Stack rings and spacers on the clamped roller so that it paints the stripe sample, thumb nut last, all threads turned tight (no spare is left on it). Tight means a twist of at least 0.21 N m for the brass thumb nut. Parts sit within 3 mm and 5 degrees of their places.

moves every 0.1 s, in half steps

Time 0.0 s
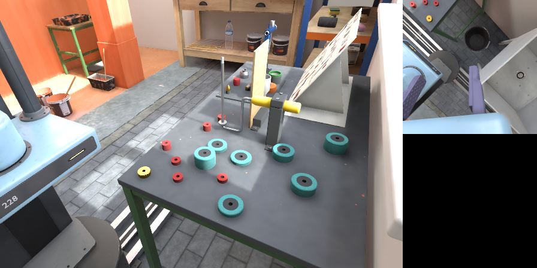C535 R427509289545588518545496411072e374451354

hold
R508504503
R520512512501496497500
R540524525500492496500
R561538536502490493500
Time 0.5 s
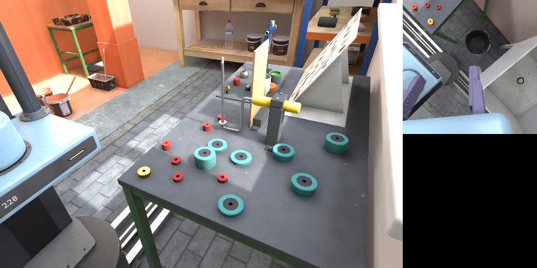C535 R431512292546587520548495412072e375451354

R576546545503488490500
R580550550503486490500
R583552551503484490500
R582552550503486490500
R582550550505488490500
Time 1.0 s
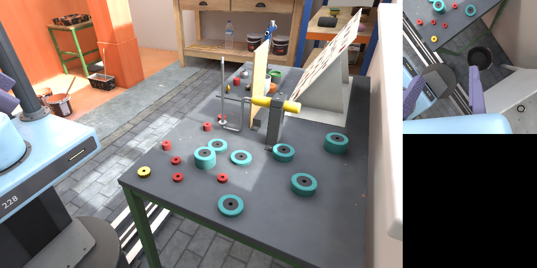C535 R456527307550581529559493420072e381452349

R582550550505488491500
R584552549505486491500
R584552551505488491500
R583550551505488491500
R582550550505488491500
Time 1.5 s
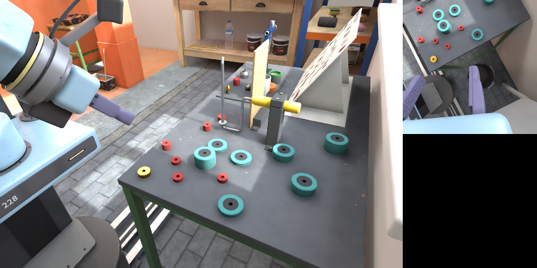C535 R478541321552576540568492427072e395457340

R581552548507490491500
R582550550507492491500
R583550551507492491500
R582550550508490493500
R584552549508492493500e568552465
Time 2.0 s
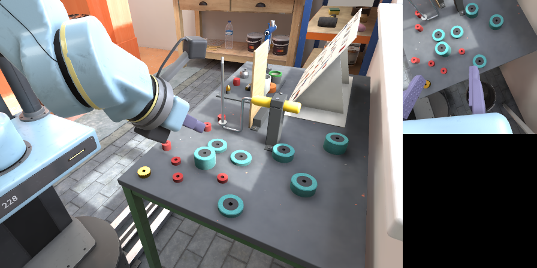C535 R499554334553569549573492432072e413468332

R584552549508494493500
R582550550509492494500
R584552549509492494500
R584552549509494494500
R584550549509496496500
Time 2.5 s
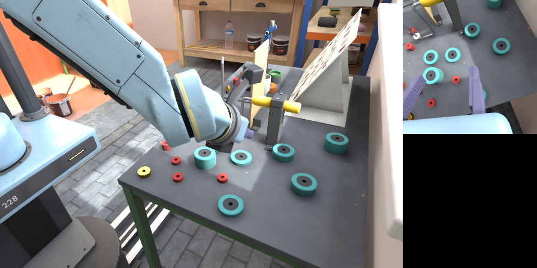C535 R524570349553562558577494437072e432485326

R584550549509496496500
R584552549509496496500
R583552547510496498500
R583552547508498499500
R578550545508498499500
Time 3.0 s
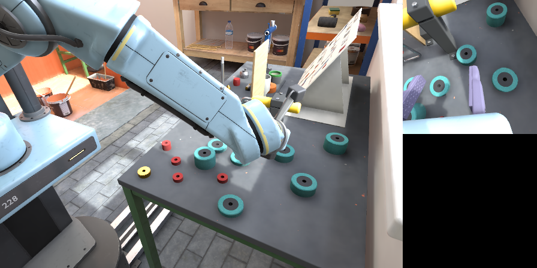C535 R544582361551556565579498439072e452507331

R569542539508498499500
R552532529506498498500
R535522518
R518512508
hold
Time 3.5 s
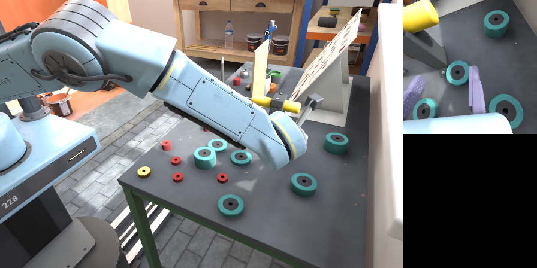C535 R556590369551553568580500440072e460522337

hold
hold
hold
R500512506
R501526514
R507544523
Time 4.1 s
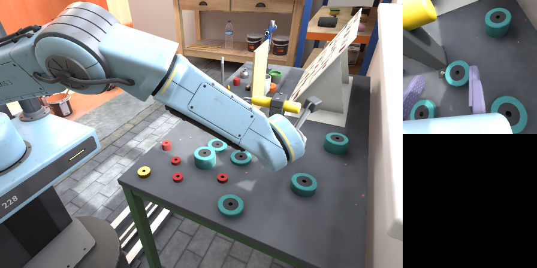C535 R556593370551553568580500440072e461524338

R510554526
R510552520
R507538512
R502524506
R500512500
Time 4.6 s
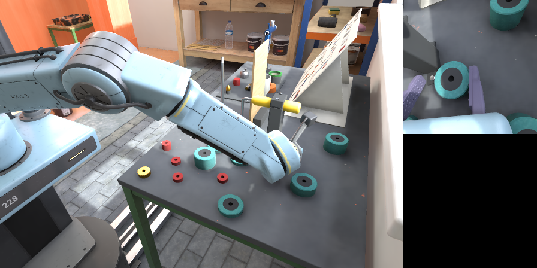C535 R559604375551553568580500440072e464533340

hold
hold
R500500500500500500460
R500500500500500500460
R500500500500500500460
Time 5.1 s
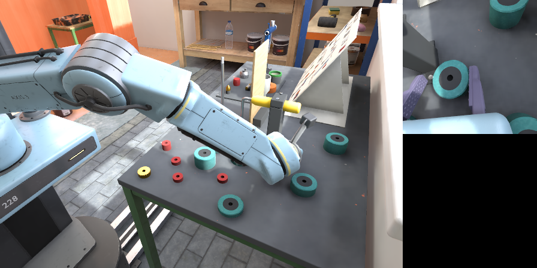C535 R558605375551553568580500440064e464534340

R500500500500500500460
R500500500500500500460
R500500500500500500490
R500498500500500500490
R500484500500500500490
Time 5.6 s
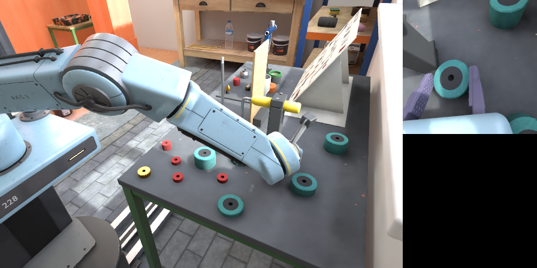C535 R559605375551553568580500440055e464534340

R500466500
R496442500
R486422503
R464416506
R440422511
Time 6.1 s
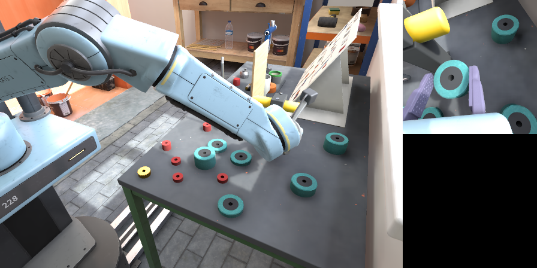C535 R556590375551553568580499440055e460518339

R427426518
R423428524
R424430530
R425428534
R430428540
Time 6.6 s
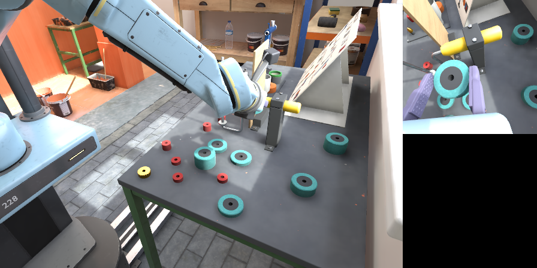C535 R534568382551553568580499440055e444492337

R433430543
R436428551e441432519
R439430552
R446438549
R457448545
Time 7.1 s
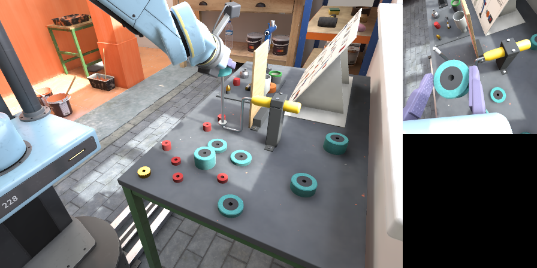C535 R517550395551553568580500440055e428473343

R472464533
R484478519
R493490509
R497498503
hold
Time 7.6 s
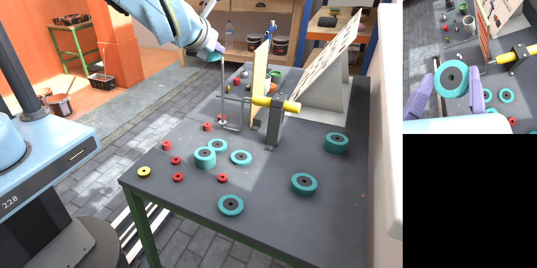C535 R512544400551553568580500440055e423469347

hold
R511500511
R520502524
R531504540
R537504546
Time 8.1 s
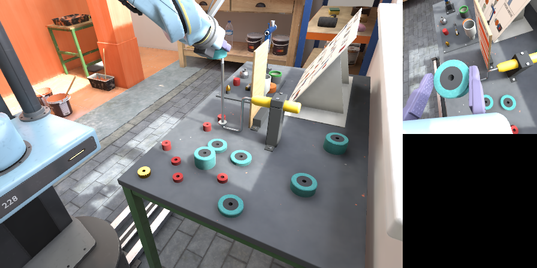C535 R517544406551553568580500440055e427471349

R529508536
R516510519
R507512506
R503518501
R500518500
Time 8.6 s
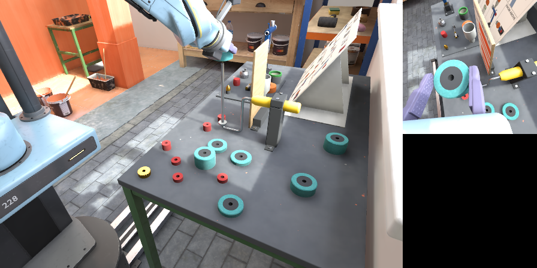C535 R521548410551553568580500440055e432474351

R498520501
R498532501
R500546500
R499574498
R500610500
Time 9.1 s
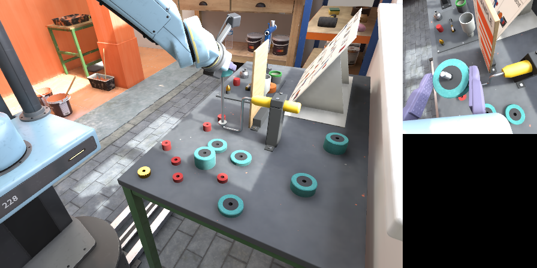C535 R521562411551553568580500440055e438481347

R497602499
R498600501
R498602501
R498598501
R498586501e537558502
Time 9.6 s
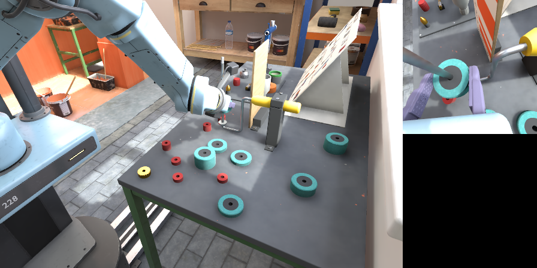C535 R521590410551553568580500440055e452498345

R498566501e528546500
R498542501e518530502
R498524501e510516503
R498510501e503506501
Re500502500
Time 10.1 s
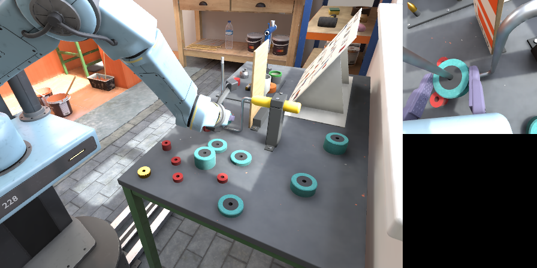C535 R521598410552553568580499440055e456506346

hold
hold
R498498501501498502517
hold
hold
hold
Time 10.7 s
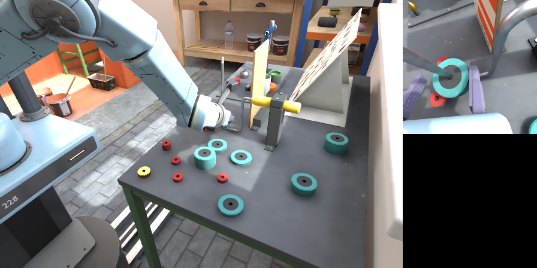C535 R521598410551553568580500440072e456507345

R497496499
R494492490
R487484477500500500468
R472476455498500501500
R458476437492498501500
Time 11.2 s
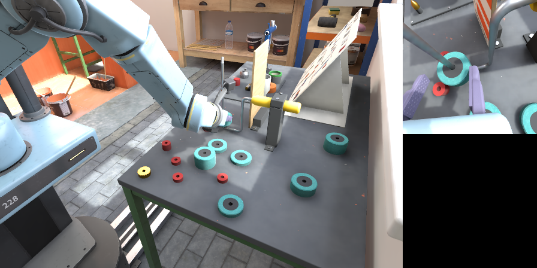C535 R517595405551553568580500440060e453503341

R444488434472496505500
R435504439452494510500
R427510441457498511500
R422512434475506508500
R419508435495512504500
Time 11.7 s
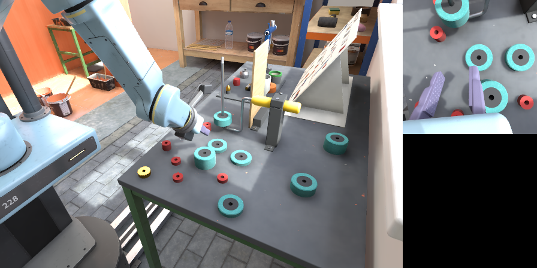C535 R501595389546573551582488443040e442486346

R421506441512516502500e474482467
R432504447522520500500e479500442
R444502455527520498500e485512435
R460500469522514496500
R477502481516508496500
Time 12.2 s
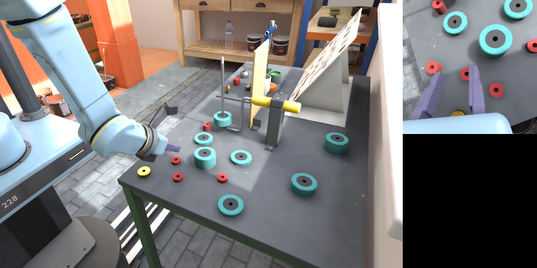C535 R482596373555564553571498429040e437485333

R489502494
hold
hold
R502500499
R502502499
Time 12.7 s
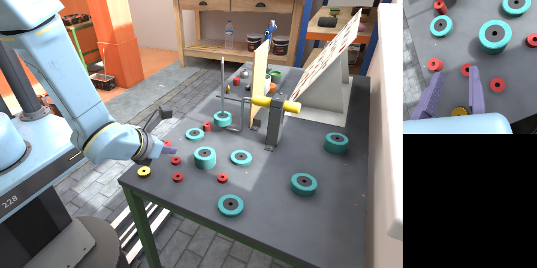C535 R481597372556562555570500428040e437486330

R503510503
R509522507
R514536509
R515544511
R511540511
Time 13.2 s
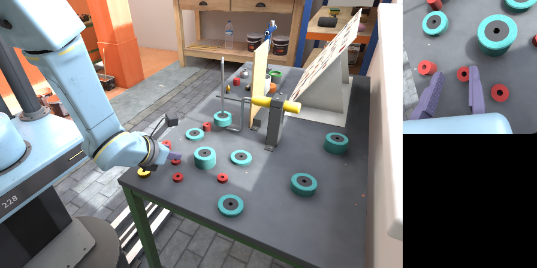C535 R483604374556562555570500429040e443493331

R506530504
R501518502
R500508500
R500502500
hold
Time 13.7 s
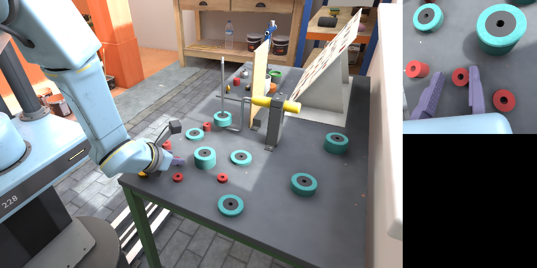C535 R484608375556562555570500428040e446497331

R500502500500500500460
hold
R500500500
hold
hold
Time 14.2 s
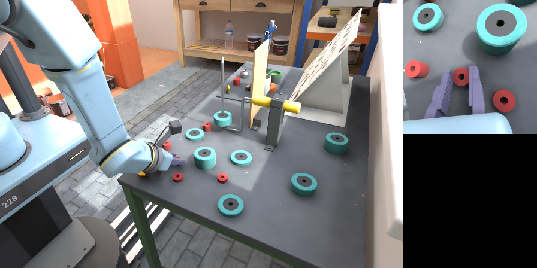C535 R484609375556562555570500428025e446498331

hold
R500492500
R500480500
R500458500
R503436503e456442509
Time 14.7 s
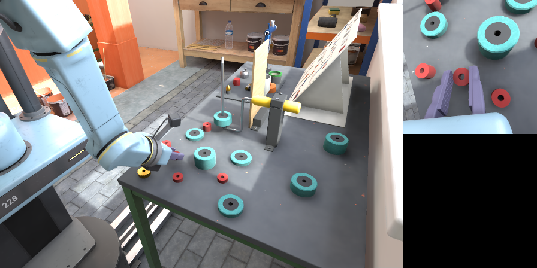C535 R484602375556562555570500428025e443493332

R511422511e449434518
R522418524e452434530
R534416536e455440539
R539420545e460448541
R542420548e465456537
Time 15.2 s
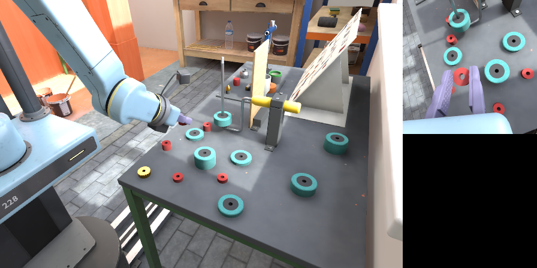C535 R491581382556562555570500429025e430476340

R542422548e467462530
R542422548e469470525
R544424547e473476519
R545426549e482484514
R545430549499502498500e490490508
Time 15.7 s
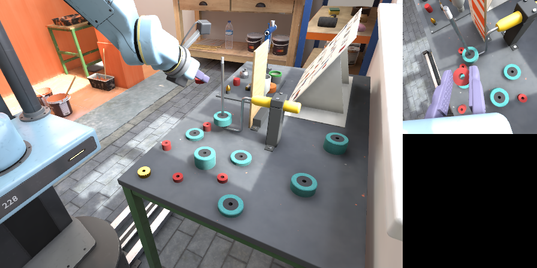C535 R502560396556562555570500429025e423469347

R544436547e497494510
R541446544e502496523
R534462538e506498532
R524478529e507500528
R515490516e506502515
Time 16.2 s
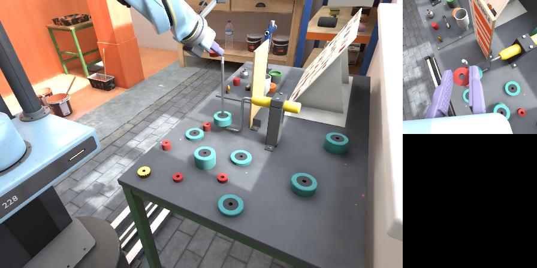C535 R513547408556562554570500428025e424468353

hold
hold
hold
R510502509
R519504516
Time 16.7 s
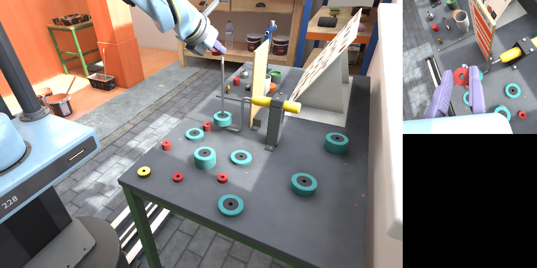C535 R514547409556562555570500428025e425468354

R521508520
R517510517
R510514509
R501516504
R499516498
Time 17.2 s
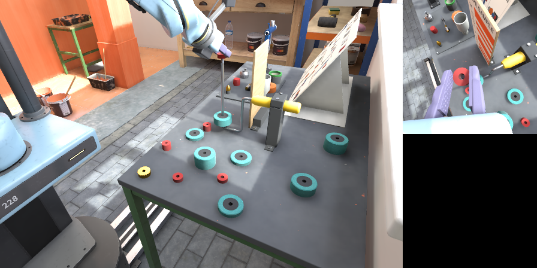C535 R517551412556562554570500428025e429471355

R500518500
R500522500
R498530501e519518482
R500536500e518516497
R498542501
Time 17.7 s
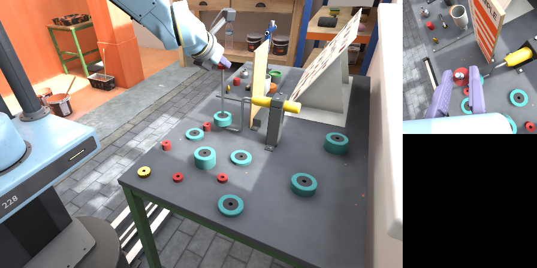C535 R517559412557562554569500428025e434476350

R497542499
R498546501
R497568499
R498590501499498503500
R496598501499498503500
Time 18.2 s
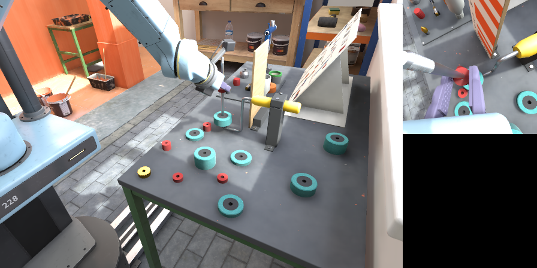C535 R518577412556562555570500429025e441481361

R497592499e546550525
R496578501e541546516
R496562500
R498542501
R497526499
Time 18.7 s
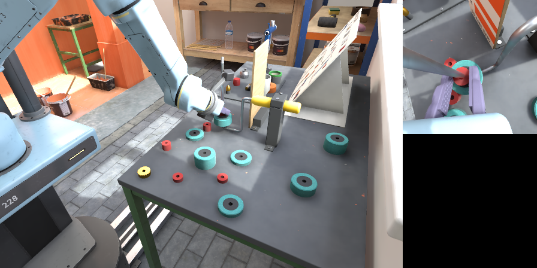C535 R518594412556562554570500428025e451493366

hold
R496502501
hold
hold
R500500500500500500500
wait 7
R500500500500500500515
